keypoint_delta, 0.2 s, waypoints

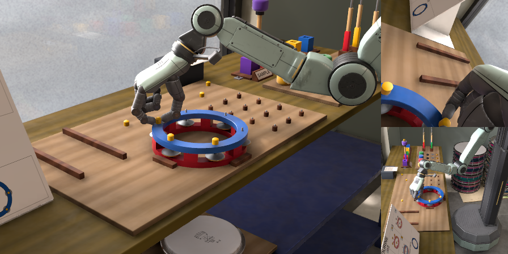R -73 481 1129, 0 100 0, -97 0 -26, 4, tips 22 38 129, 24 70 131, 8 53 82, -14 50 73. Camera 1320, 0 40 92, 100 -1 0

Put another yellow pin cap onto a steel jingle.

R497490503512501504489501498t500492500i499510499m500500504r500499504
